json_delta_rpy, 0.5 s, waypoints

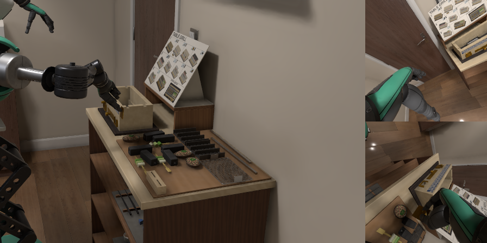R 498 -136 966, 58 -30 -76, 16 96 -25, 1, tips 15 34 124, 16 56 126, 7 45 63, -10 43 56, -22 42 51. L 364 497 1188, 0 0 -100, -100 0 0, 96, tips 15 12 123, 21 -106 124, 4 -106 125, -13 -107 122, -28 -104 102. Base. Camera -166 -1660 1525, 51 79 -34, 85 -52 5

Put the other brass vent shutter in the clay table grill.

{"right": {"position": {"x": 15.9, "y": 129.0, "z": -26.8}, "rotation": {"roll": -1.9, "pitch": -0.2, "yaw": -0.2}, "grip": 0.00, "thumb": {"thumb_x": 1.0, "thumb_y": 13.2, "thumb_z": -4.1}, "index": {"index_x": 2.6, "index_y": -14.2, "index_z": -5.0}, "middle": {"middle_x": 0.0, "middle_y": 0.0, "middle_z": -0.2}, "ring": {"ring_x": -0.2, "ring_y": -0.1, "ring_z": 0.2}, "little": {"little_x": 0.4, "little_y": 0.0, "little_z": -0.1}}, "left": {"position": {"x": -0.3, "y": 0.5, "z": 0.6}, "rotation": {"roll": 0.1, "pitch": -0.3, "yaw": 0.1}}, "base": {"forward": -0.1, "left": 0.3, "turn_left": 0.0}}
